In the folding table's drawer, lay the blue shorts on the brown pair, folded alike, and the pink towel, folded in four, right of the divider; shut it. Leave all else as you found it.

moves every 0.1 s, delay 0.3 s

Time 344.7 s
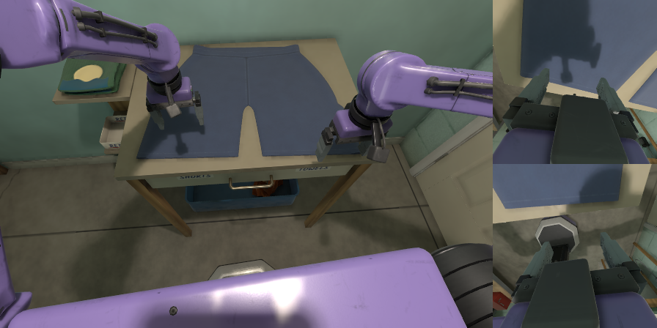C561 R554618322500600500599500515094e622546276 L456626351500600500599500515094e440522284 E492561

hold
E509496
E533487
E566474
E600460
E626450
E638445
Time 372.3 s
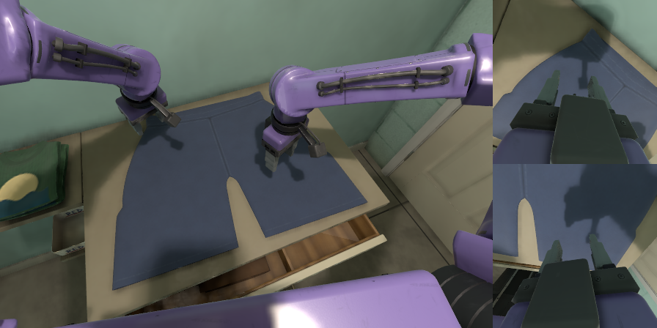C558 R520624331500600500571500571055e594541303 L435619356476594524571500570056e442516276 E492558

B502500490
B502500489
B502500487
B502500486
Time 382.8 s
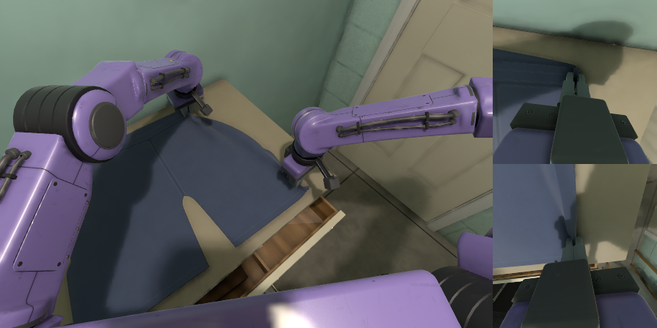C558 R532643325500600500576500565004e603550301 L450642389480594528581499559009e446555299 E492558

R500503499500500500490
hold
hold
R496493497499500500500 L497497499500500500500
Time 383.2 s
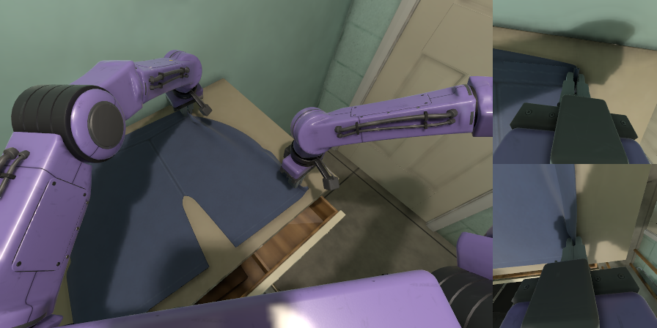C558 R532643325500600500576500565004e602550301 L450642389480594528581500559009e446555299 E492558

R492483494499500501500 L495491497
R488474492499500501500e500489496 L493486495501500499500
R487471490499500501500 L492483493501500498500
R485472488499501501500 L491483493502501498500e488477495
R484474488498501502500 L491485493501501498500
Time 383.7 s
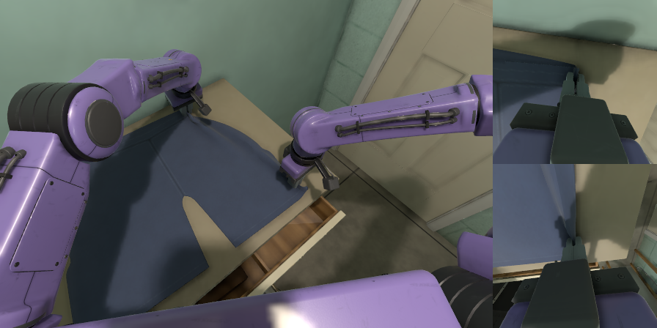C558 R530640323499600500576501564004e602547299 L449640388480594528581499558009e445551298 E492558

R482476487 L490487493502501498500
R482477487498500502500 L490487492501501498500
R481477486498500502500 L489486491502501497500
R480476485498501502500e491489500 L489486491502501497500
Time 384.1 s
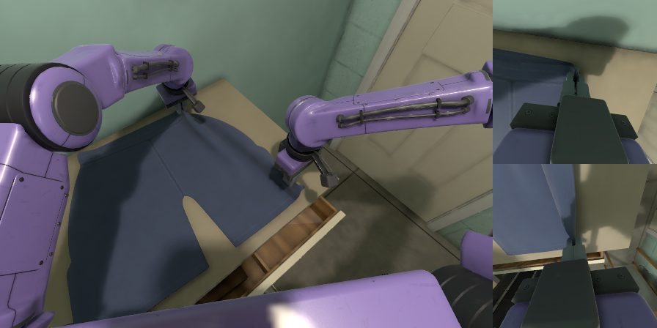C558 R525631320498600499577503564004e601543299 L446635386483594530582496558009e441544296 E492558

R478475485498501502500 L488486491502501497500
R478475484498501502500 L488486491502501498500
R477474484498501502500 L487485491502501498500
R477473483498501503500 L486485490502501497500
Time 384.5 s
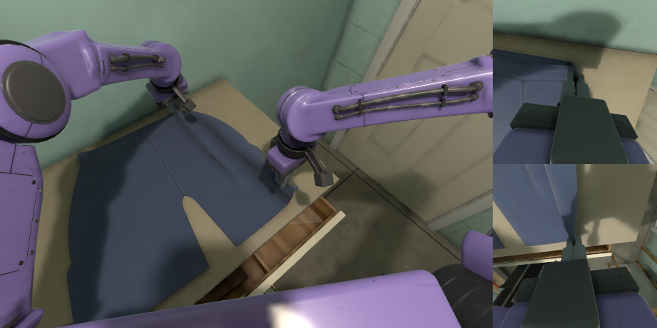C558 R518621314495600496577506563004e597538299 L442630383487594533582492556009e437537293 E492558

R476473483 L486484490502501497500
R476473483498501503500e488488499 L486484489501502497500
R476472483e487488499 L487484489502502497500
R476472482497501503500 L486484489502502497500
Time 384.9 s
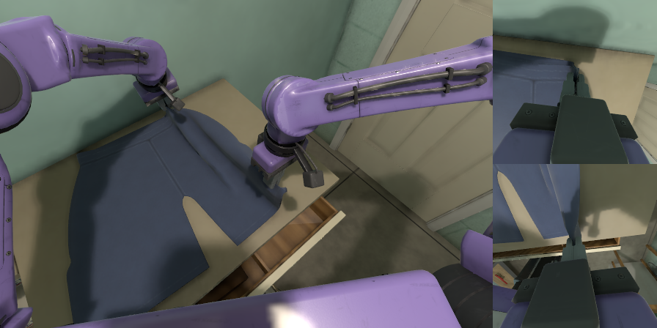C558 R511613309493600495578509562004e593532298 L438625380490593535582488555009e432530289 E492558

R476472482 L487484490502501497500
R475472482498501503500 L486483490502501497500
R475472482498501503500 L486484490502501497500
R476472482498501503500 L486484489502501497500
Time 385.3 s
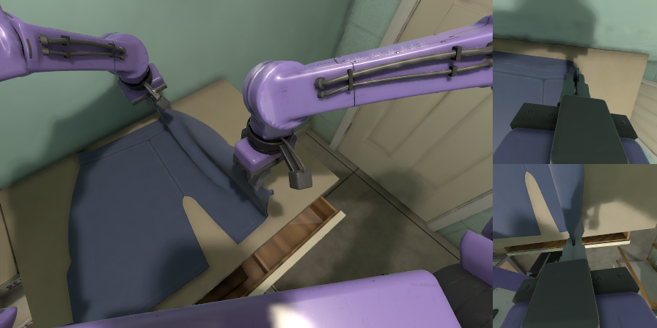C558 R501602302490599492578513561004e588528297 L432619376495592538583483553009e426525283 E492558

R476472483498501503500 L487484489502501497500
R477473483498501502500e485490497 L487484490502501497500
R477475483498500503500 L487486490502501497500
R477478483498500503500 L487488491502501498500
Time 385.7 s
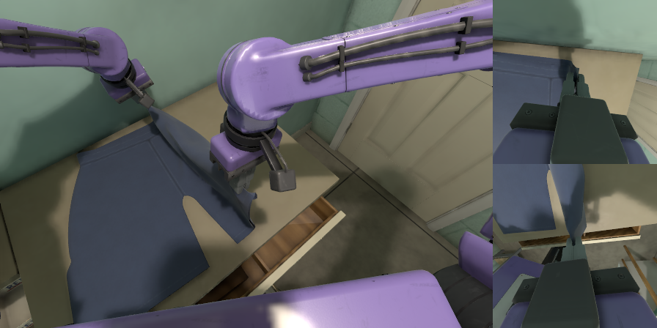C558 R494594297487599491579516560004e582522295 L428614372498592540583479552009e420520278 E492558

R478482484498500503500 L488490491502501498500
R479485485498501502500 L488491491501501498500
R480488485498501502500 L489493491501501497500
R481491486498501502500 L489495491501502497500
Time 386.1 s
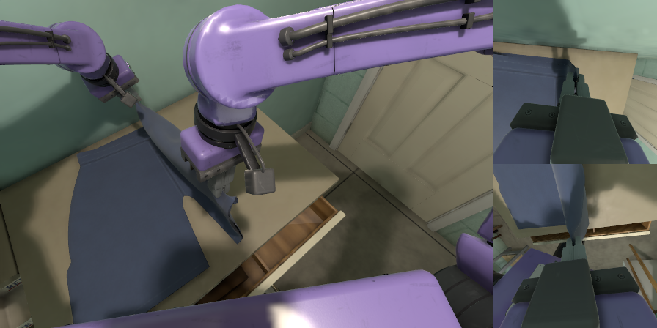C558 R486585291484598489578519559004e577519294 L424609369501591542583475550009e415517272 E492558

R481496487 L490498492502501497500
R482500488499500502500e486499503 L490500493502501498500
R484503488499500502500 L491501493
R486503489498500503500 L492502494501501499500
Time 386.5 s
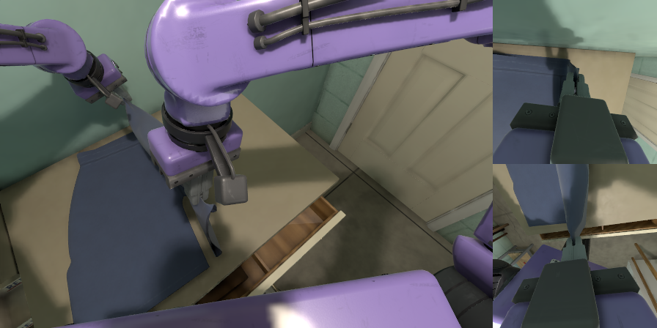C558 R479581286482598487579522558004e571516293 L420607366505590544583472548009e409517268 E492558

R487503490 L493502495501501498500
R489502492 L494502495
R492502494
L498500498
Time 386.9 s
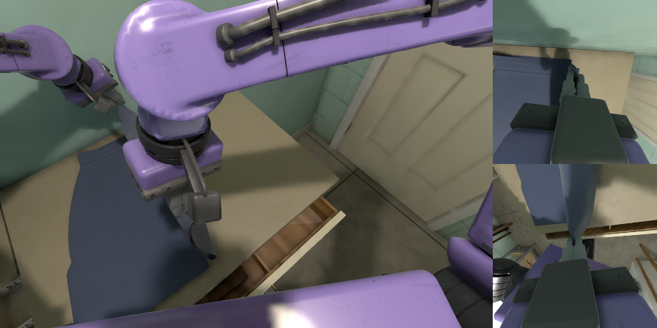C558 R473582282480597485578525557004e566517294 L417607364507589545583469547009e405517266 E492558

R500500499
hold
hold
hold
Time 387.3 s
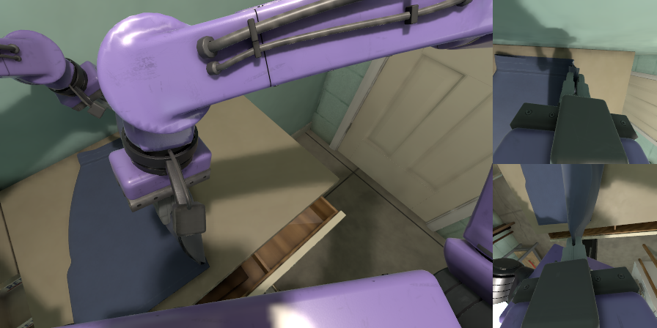C558 R471583280480597485578525557004e565516294 L416608363509588546583468546009e404517265 E492558

hold
hold
hold
hold
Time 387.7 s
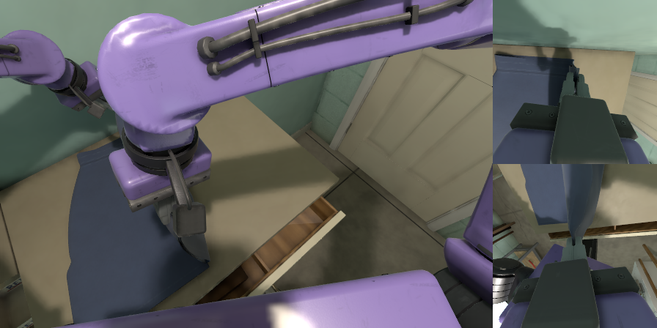C558 R471583280480597485578525557004e565516294 L415608363509589546583468546009e404517265 E492558

hold
hold
hold
hold
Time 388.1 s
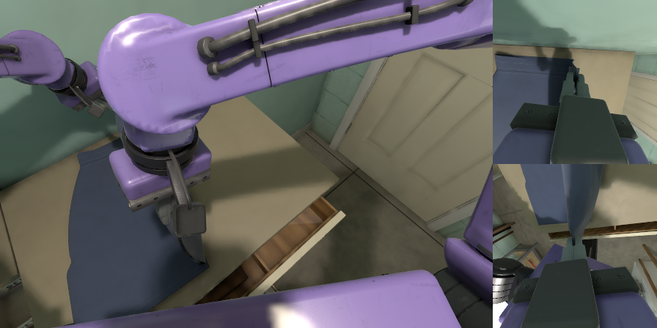C558 R471583280480597485578525557004e565516294 L415608363508589546583468546009e404517265 E492558

hold
hold
L501500501 B500500501
B500500502
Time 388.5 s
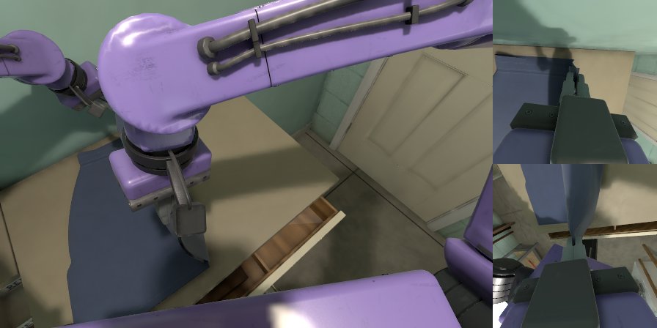C558 R471583280480597485578525557004e565516294 L415608363509589546583468546009e404517265 E492558

R501500501500501501500 L502500502501501500500 B500500504
L502499502 B500500506
R502499502 L504499502 B499500508
R502499502500501500500 L505499503500501500500 B499500510
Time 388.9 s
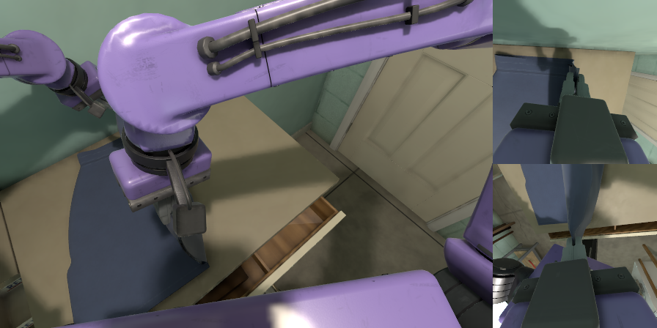C558 R471583280480597485578525557004e565516294 L416608363508589546583468546009e404518265 E492558

R503499502500502500500 L508500505 B499500512
R504500502 L510500507500502500500 B499500513
R505500503500502500500 L512500508500503500500 B499500514
R507500504500503500500 L514500509500503500500 B499500515
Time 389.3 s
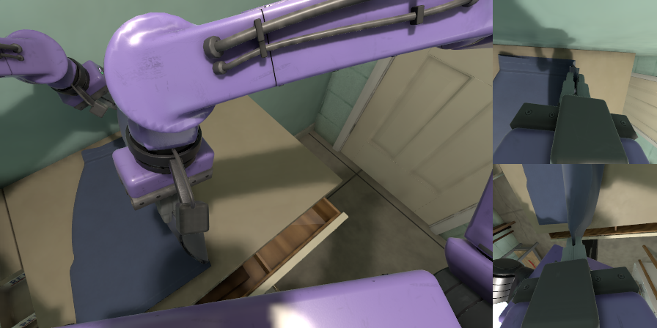C558 R471583281479597485579526556004e565516294 L417607364509588546583468545009e404518266 E492558

R507500504500503500500 L516499510500503500500 B499500517
R508500504500504500500 L518500510500503500500e503506510 B499500518
R508500504500504500500 L519499511500504500500e503507510 B499500519
R509499505500504500500 L521500512500504500500 B499500520
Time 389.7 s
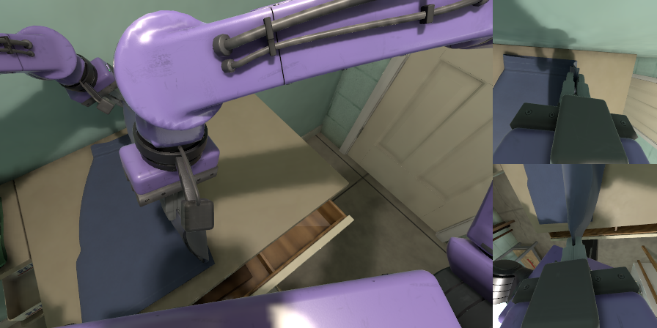C558 R473583282478597486580526554004e568516293 L421608367510588546585468543009e406519268 E492558

R509499505500504500500 L523500513501505500500 B499500522
R510499505500504500500 L525500513501505500500 B498500523
R511500505500505500500 L526499513501505499500 B498500523
R512500506500505500500 L527499513500505499500 B498500523
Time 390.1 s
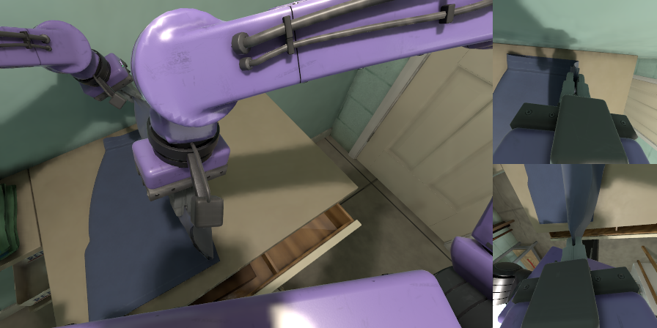C558 R476582284478597487583526549004e572516292 L429608371513589545587468538009e409521273 E492558

R512500506500505500500e514503499 L529499514500505500500 B499500524
R512500506500505500500 L530500514500506500500 B499500525
R513500506500506500500 L531500513500506500500 B499500526
R513499505500506500500 L531500513500506500500 B498500526
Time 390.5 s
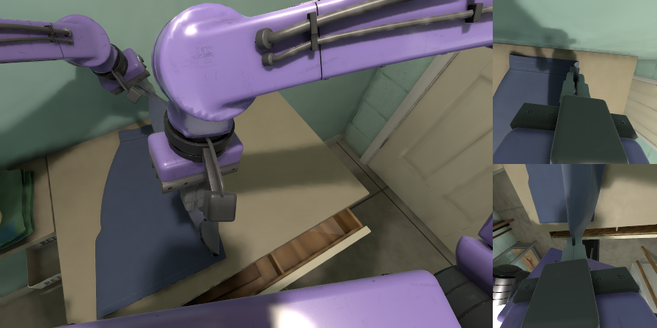C558 R480583286477597488585526545004e575516292 L437607376516588544589468533009e412524277 E492558

R514499504500506500500 L532500512500506500500 B498500526
R514499504500506500500 L534499512501506500500 B498500525
R515500505500506500500 L535500511501506500500 B498500525
R514500506500506500500 L534500511501506500500 B498500525
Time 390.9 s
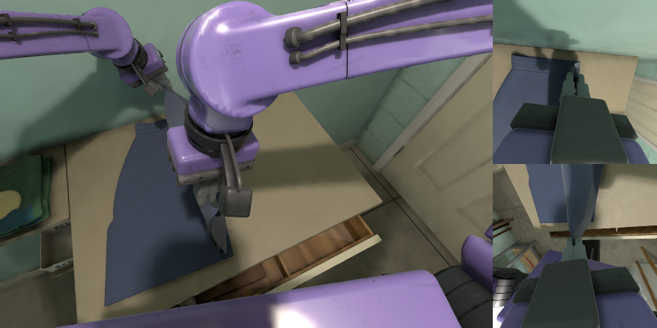C558 R484582287476597490588526539004e580516290 L448608380518588543591468527009e417527282 E492558

R514500505500506500500 L534499510500506500500 B499500525
R514500503500506500500 L533499510500506500500 B499500525
R514499503500506500500 L533499510500506500500 B499500524
R514500503500505500500e514504496 L533500508500505499500 B498500523
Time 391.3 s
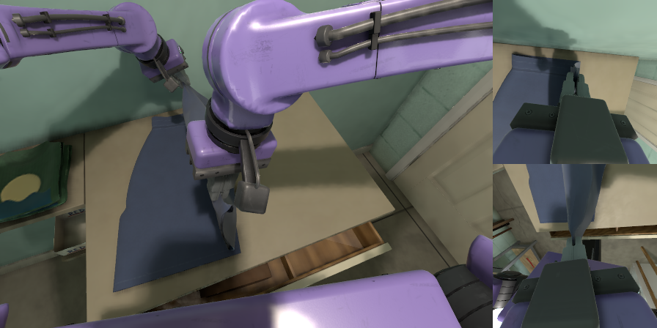C558 R489583289475597491591526532004e585517288 L460608384521588542593468520009e423530286 E492558

R514499503500505500500e514505496 L534500507500505499500 B498500522
R514500502500505500500 L533500506501505500500 B498500521
R513500502500506500500 L531500506501506500500 B499500520
R512500502500505500500 L530499505501505500500 B499500519
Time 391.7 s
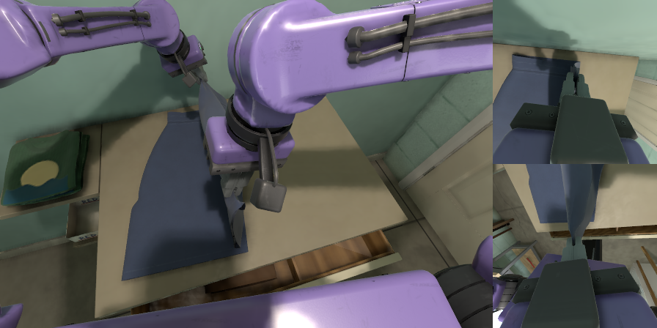C558 R494583291475597493593526526004e591518286 L471608387525588540594468514009e430534290 E492558

R511500502500505500500 L528500505500505500500 B499500518
R511499501500504500500 L527500504500504500500 B499500517
R511499501500504500500 L526500503500504500500 B499500515
R510500501500504500500 L525499502500504500500 B499500514
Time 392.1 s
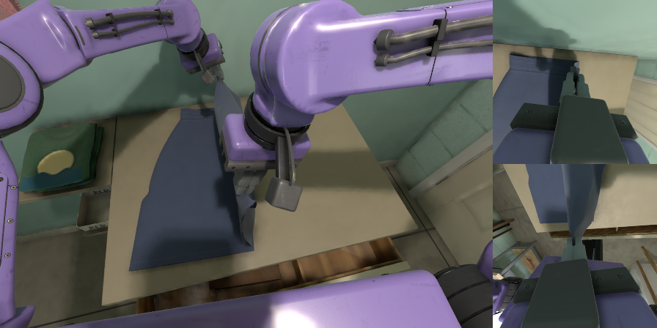C558 R499583291474597495595526520004e595519283 L482608389527588539594468508009e436539293 E492558

R509500500500504500500 L522500502500504500500 B499500512
R508499500500504500500 L520499502500504500500 B499500511
R508499500 L518500501 B500500509
R507500500500503500500 L516499501500503500500 B500500508
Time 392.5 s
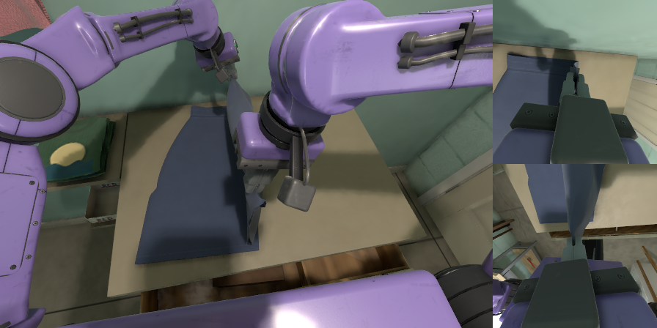C558 R502583292474597496595526515004e599520281 L491608391529588537595468503009e442543295 E492558

R506500500 L514500501 B500500506
R505500500500502500500 L512500501500502499500
R504499499 L510499500 B500500502
R503500499500502500500 L508499500501501500500
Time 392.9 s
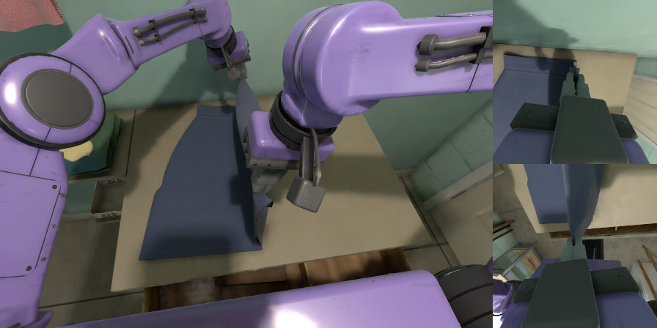C558 R505583292474597497596526511004e601521279 L497608391530589536595468499009e446546296 E492558

R502500500 L506500500
R502500500 L504500500500501500500
L502500500
hold
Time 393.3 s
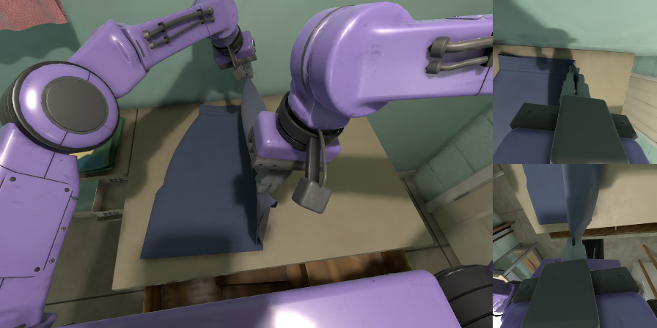C558 R506583292474597498596526509004e603521278 L501607391531588535595468498009e449548297 E492558

hold
hold
hold
hold
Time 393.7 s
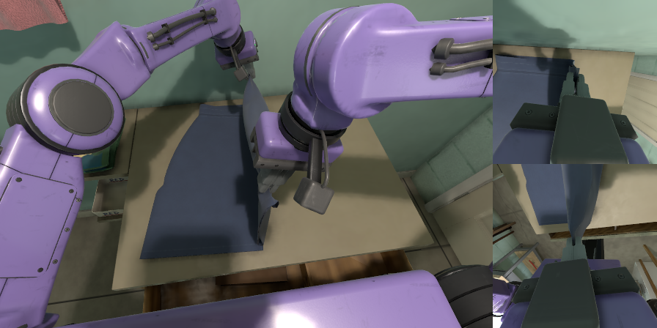C558 R507583292474597498596526509004e603522278 L502608391531588535595468497009e449549297 E492558

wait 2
Re501504504
Re503512513
Re504519520
Re504524524
Re503525524
Re502526524
